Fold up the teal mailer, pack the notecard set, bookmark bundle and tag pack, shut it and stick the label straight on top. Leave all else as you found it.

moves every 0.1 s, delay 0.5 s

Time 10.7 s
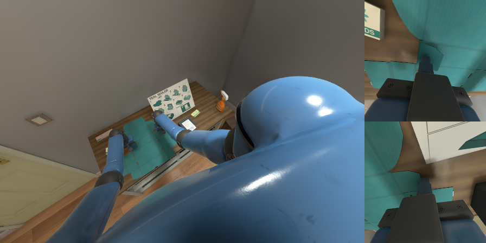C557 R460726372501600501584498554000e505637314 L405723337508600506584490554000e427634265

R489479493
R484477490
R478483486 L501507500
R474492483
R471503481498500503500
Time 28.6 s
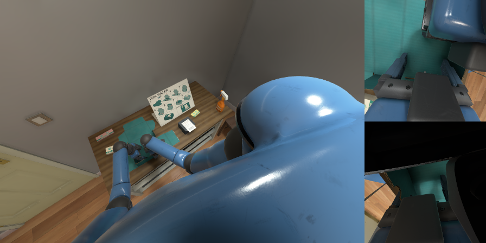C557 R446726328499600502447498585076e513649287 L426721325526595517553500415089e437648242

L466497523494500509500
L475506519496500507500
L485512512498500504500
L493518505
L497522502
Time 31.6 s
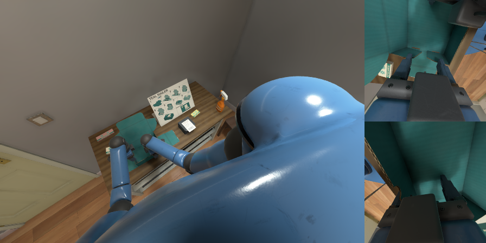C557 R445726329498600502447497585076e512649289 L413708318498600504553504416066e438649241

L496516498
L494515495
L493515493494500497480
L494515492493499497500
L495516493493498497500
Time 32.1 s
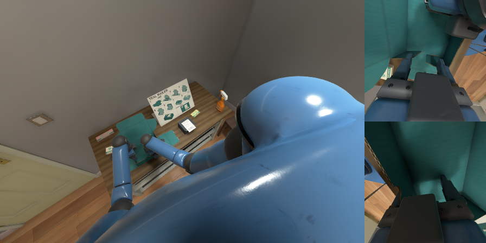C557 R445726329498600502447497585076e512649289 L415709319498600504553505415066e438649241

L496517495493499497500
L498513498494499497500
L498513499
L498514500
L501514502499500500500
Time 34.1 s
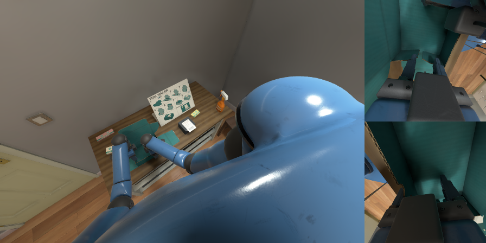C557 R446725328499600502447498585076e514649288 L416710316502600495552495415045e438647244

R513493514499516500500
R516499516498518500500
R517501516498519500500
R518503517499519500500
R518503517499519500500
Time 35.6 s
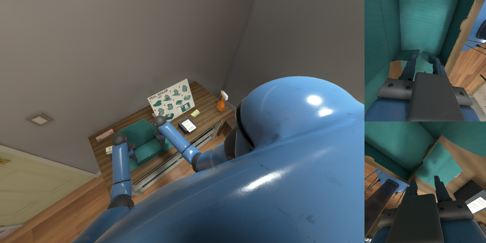C557 R468705345498600497519503598046e523651288 L416710316502600495552494415045e438647244

R510518515499519500500
R510518515499519500500
R510518515499519500500
R510518514499518500500
R509517513499517500500
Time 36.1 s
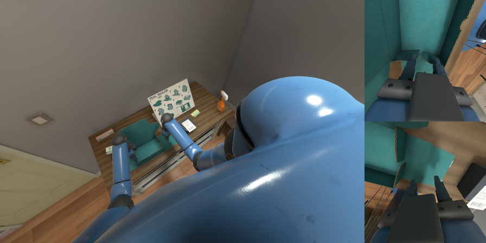C557 R476710352496600496552505585046e525651290 L416710316502600495552494415045e438647244

R508514512499515500500
R504509508500508500500
hold
hold
hold
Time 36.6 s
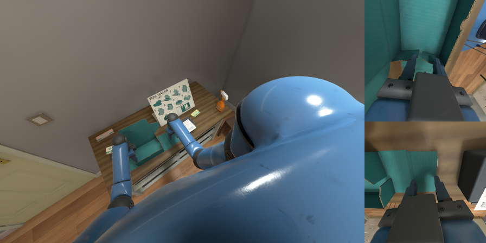C557 R482720359494600496578507562046e525650293 L416710316502600495552494415045e438647244

R499503503
R499505504
R498508503
R497510501
R495508500
R494504499
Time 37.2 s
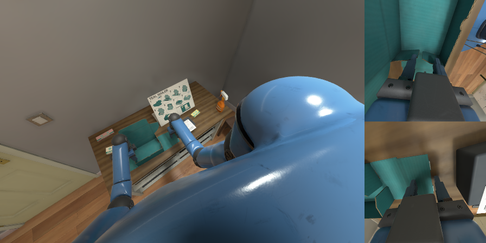C557 R484722361494600497584507553046e525650295 L416710316502600495552494415045e438647244

R494501499
R496500499
R496493499
R495486498
R492482496
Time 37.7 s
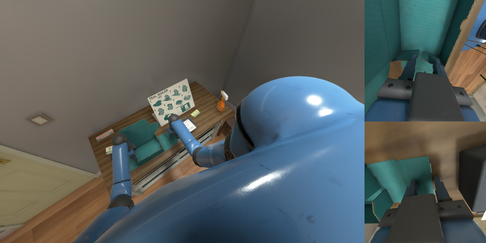C557 R483726362494600497584507553046e524649296 L416710316502600495552494415045e438647244

R488480494
R484480491
R481484489
R480489489
R482494490
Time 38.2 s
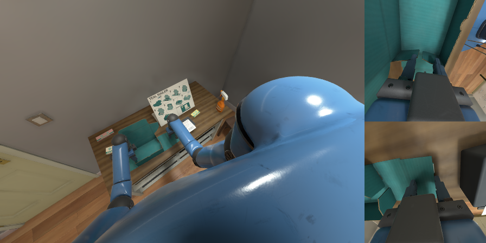C557 R481722361494600497584506553047e524650295 L416710316502600495552494415045e438647243

R496497499496500505500
R511500509493499509500
R522510517492500512500
R525520519492500512500
R516525512493500510500 L500513501
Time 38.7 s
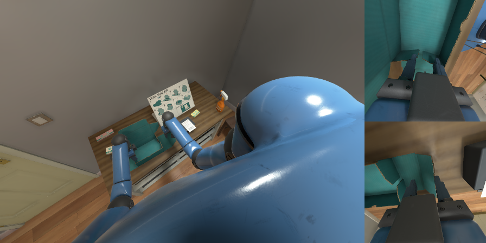C557 R474711357495600498585505553047e523650293 L416710316502600495552495415045e437647244

R503523504495500508500
R492510497
R485496493499500501500
R483489491
R483489491499500500460
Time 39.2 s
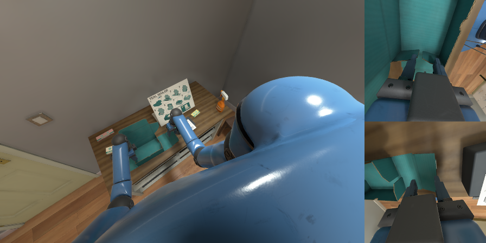C557 R481714360480597487582524552046e526650296 L416710316502600495552494415045e438647244

R489494495499500500460
R495499499500500500460
hold
R498502501499500500467
hold
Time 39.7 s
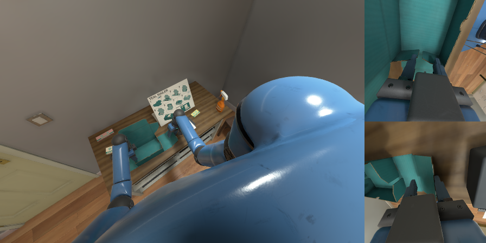C557 R478716359472595483580532551047e526649297 L416710316502600495552494415045e438647244

hold
hold
R498500502500500499500
R496493500502500496500
R493485498504500493500
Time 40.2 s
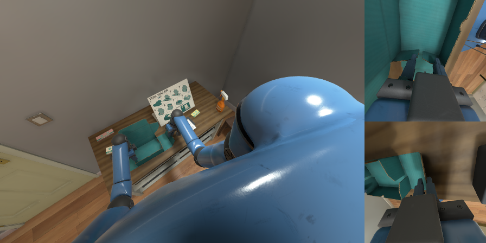C557 R476714357472595483580532551011e526650296 L416710316502600495552494415045e438647244

R488479495506500490500
R483477492507500489500
R479479489506500489500
R477482488506500490500
R474486486505499491500
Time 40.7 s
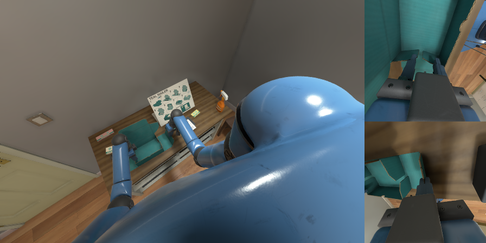C557 R475712357475595484581530551001e525650295 L416710316502600495553494415046e438647244

R473490485505499491500
R475495487504500493500
R480500490503500495512
R487503494
hold
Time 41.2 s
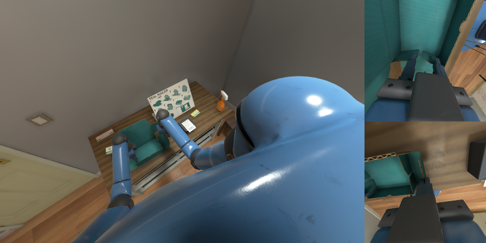C557 R467700352496600498585504553001e520650293 L416710316503600494553494415045e438647244

R497505501499500501500
hold
hold
R500501503499500501532
R506498507499500503500
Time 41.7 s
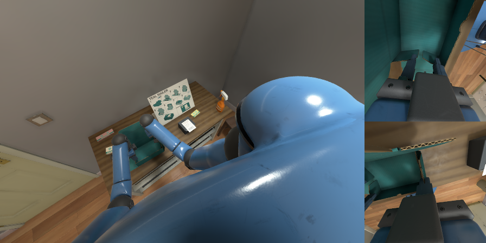C557 R457696346510599507584488553001e513648293 L416710317503600495553494415045e438647244

R513495512499500506500
R521493518498500509500
R526493525498501512500
R528499531498501514500
R528506535498501514500
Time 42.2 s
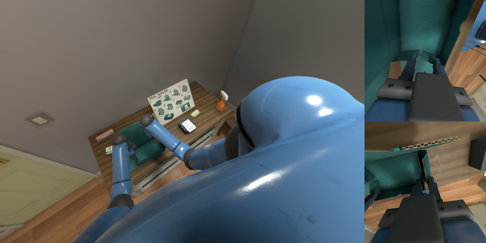C557 R457696345509599506584489553028e513648293 L416710316503600495553494415045e438647244

R527510537498501514500
R525513537498501514500
R521518531498501514500
R515522524498501513500
R507523513499501510500
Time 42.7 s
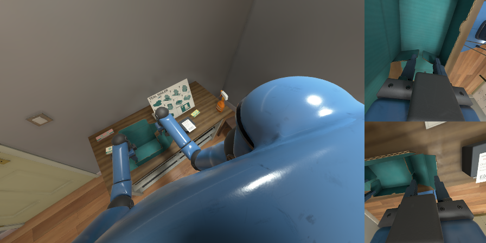C557 R468693354492600504585504552046e523650292 L416710316503600495553494415045e438647244

R500521505499500507500
R498513501
R498505502
hold
R498501501500500500500
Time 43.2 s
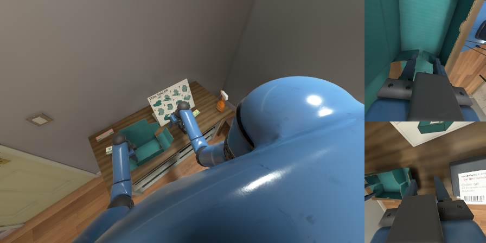C557 R483701372463593500581532550046e529650297 L416710316503600495553494415045e438647244

hold
R497502501
R491506497499501503500
R484510491497502508500
R476514485496502512500
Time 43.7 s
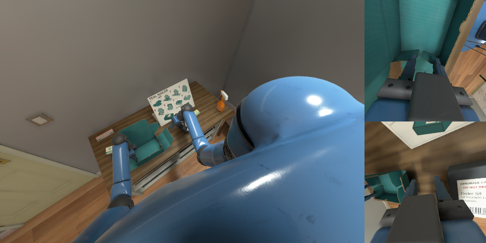C557 R483706373457590499578537550046e530650297 L416710316503600495553494415045e438647244

R471516482496503514500
R469512482496503514500
R469509480496502513500
R470502485497502511500
R474497486499503509500
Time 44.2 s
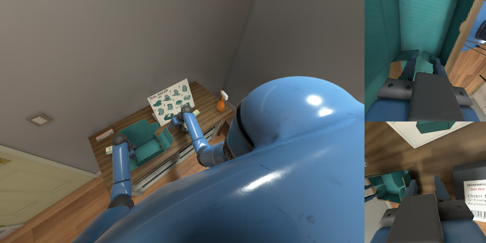C557 R481707371454589499577541549046e530650296 L416710316503600495553494415045e438647244

R478494488504504504500
R481491490509506499500
R481490491512506496500
R480493490513506495500
R479496491513505495500
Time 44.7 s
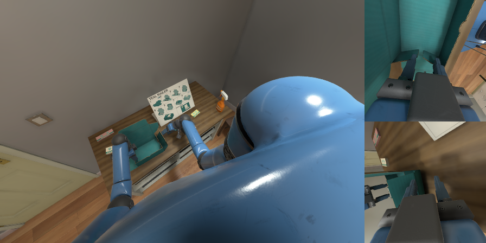C557 R464712361432573496566563541046e530651290 L416710316503600495553494415046e438647244

R480498492513505495500
R486502495511504496500
R492504499509502496500
R495506501508502496500
R496507502509502495500
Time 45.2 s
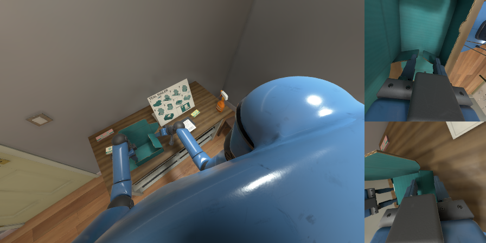C557 R454707354433573515571555544045e533653278 L416710317503600495553494415046e437647244

R497513502510502492500
R497519502511502488482
R499524503511501486500
R503528504509500485500
R504527505508500484500
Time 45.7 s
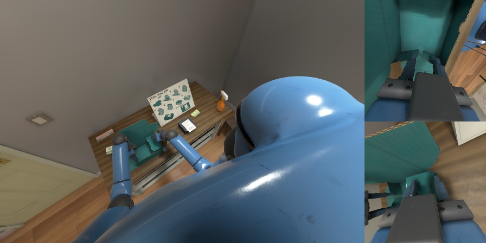C557 R448706352440572535577540549045e536653274 L416710317503600495553494415046e437647244

R505523505508500484500
R506518506509500485500
R506515506508500487500
R504514505505501492500
R503512505503501497461
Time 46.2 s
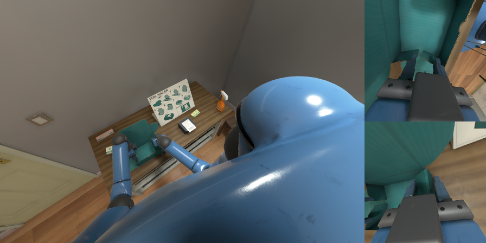C557 R448715352456574550584514553046e535653275 L416710317503600495553494415046e438647244

hold
hold
hold
hold
R501513504503500499497
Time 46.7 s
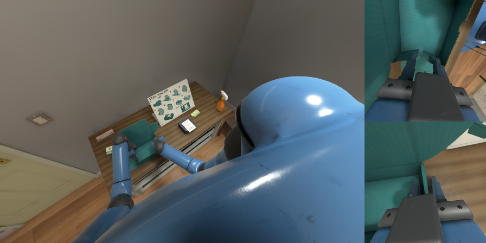C557 R450721354473576559583488554032e530653279 L416710317503600495553494415046e437647245

R501516504
hold
R502517504
hold
R502518504503501499511
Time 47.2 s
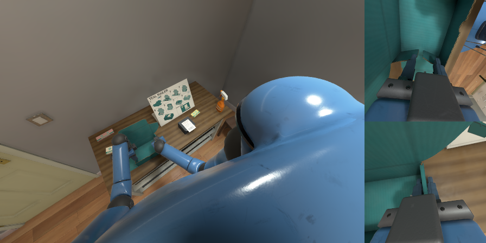C557 R450721354473576559584489554016e530653279 L416710317503600495553494415046e437647245

hold
hold
R501517505
R501518505
R501519505
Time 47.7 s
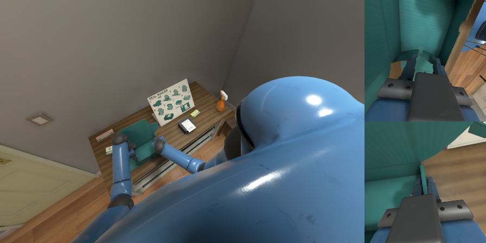C557 R450721354472576559583488554016e529653279 L416710317502600495553495415046e437647245

R501520505
hold
R502518506505503501497
R502511506
R502504506
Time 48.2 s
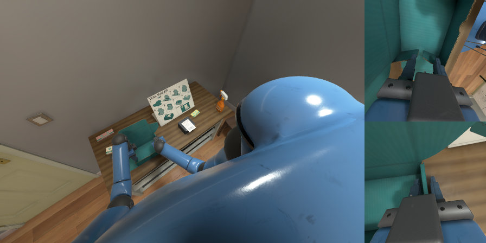C557 R450722354473577558583488555027e529653280 L416710317502600495553495415046e437647245

R502504506
R501506504504502501497
hold
R501507504503501500497
hold
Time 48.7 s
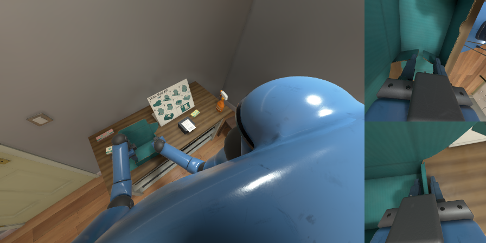C557 R450722353473578556582488556027e529653279 L416710317502600495553495415046e437647245

R502507504503502500497
hold
R502507505503502500497
hold
R502506505503502500490
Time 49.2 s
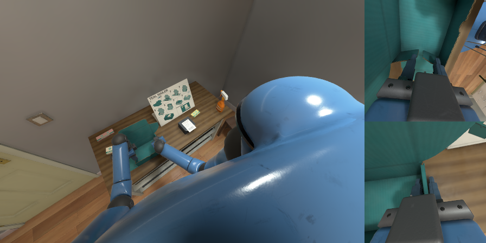C557 R450721353473576559583487555021e530653278 L416710317503600495553494415046e437647244

R499501506503501500500
R496496506503499500492
R496495506503499500492
R497499505504500499492
R498507504
R499513504
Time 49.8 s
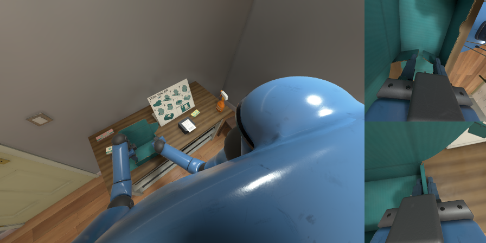C557 R451721353473576559583488554016e530653278 L416710317503600495553494415046e437647244

R499512504
hold
hold
R500513503504501498507
R500516503
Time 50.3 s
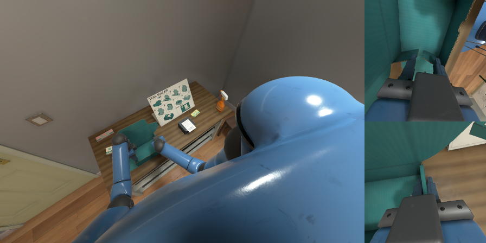C557 R449721354471576557583490555015e530653278 L416710317503600495553494415047e437647244

R500517503
R500519503
R499519503503501499507
R499520503
hold
